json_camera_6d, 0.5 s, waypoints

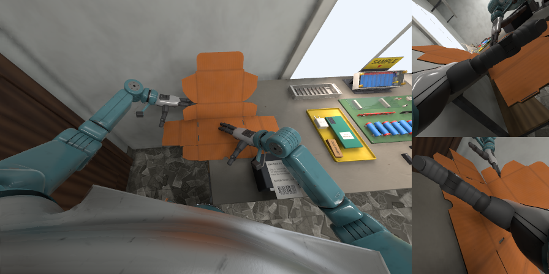R 129 35 589, -5 44 89, -63 -71 32, 96, tips 122 1 32, 27 143 96, 5 156 98. L -113 -106 658, 38 48 79, -92 30 26, 96, tips 122 -2 33, 23 -134 106, 4 -153 102. Base. Camera 1303, 0 -51 -86
{"right": {"position": [0.129, 0.035, 0.589], "rotation": [-0.775, 0.547, -0.316, -0.630, -0.709, 0.317], "gripper": 0.096, "thumb": [0.122, 0.001, 0.032], "index": [0.027, 0.143, 0.096], "middle": [0.005, 0.156, 0.098]}, "left": {"position": [-0.113, -0.106, 0.658], "rotation": [0.105, 0.825, -0.556, -0.918, 0.295, 0.264], "gripper": 0.096, "thumb": [0.122, -0.002, 0.033], "index": [0.023, -0.134, 0.106], "middle": [0.004, -0.153, 0.102]}, "base": [0.000, 0.000, 0.000]}

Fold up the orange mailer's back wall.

{"right": {"position": [0.130, 0.048, 0.598], "rotation": [-0.764, 0.555, -0.329, -0.645, -0.656, 0.391], "gripper": 0.096, "thumb": [0.122, 0.000, 0.031], "index": [0.025, 0.138, 0.103], "middle": [0.008, 0.141, 0.114]}, "left": {"position": [-0.106, -0.081, 0.611], "rotation": [0.086, 0.860, -0.502, -0.984, 0.152, 0.091], "gripper": 0.096, "thumb": [0.122, -0.001, 0.032], "index": [0.038, -0.146, 0.092], "middle": [0.005, -0.153, 0.102]}, "base": [0.000, 0.000, 0.000]}
